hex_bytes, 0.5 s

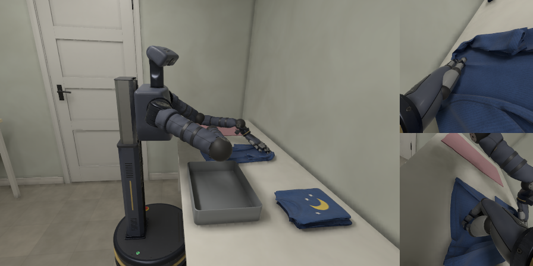R 86 577 1158, 1 100 1, 19 -1 98, 0, tips 10 44 123, 17 48 125, 7 45 63, -10 43 56, -22 42 51. L 389 611 1281, 9 99 -5, -85 10 51, 30, tips 56 -104 75, 27 -143 97, 5 -153 102, -17 -145 97, -40 -123 85. Base. Camera 592, 1 35 94, 100 -4 0

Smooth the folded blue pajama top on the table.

800800800800800800FFF80080080080080080080080080080080080080080080075972B82281D7FE806B06800800800800800800800800800800800800800800800800800800
